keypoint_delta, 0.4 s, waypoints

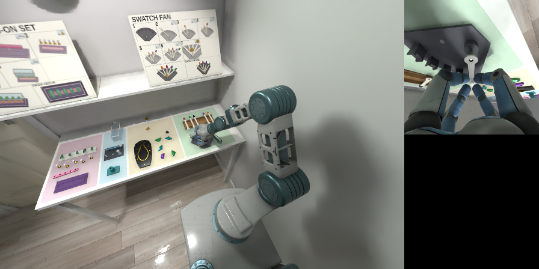R -42 681 537, -56 78 27, -81 -44 -39, 15, tips 0 -18 156, 18 0 156, 0 16 155, -16 0 155. Base. Camera 726, 0 77 64, 100 0 0

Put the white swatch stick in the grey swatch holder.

R500505500496498498504502501t500502499i498500499m500500500r500500500 B500500500
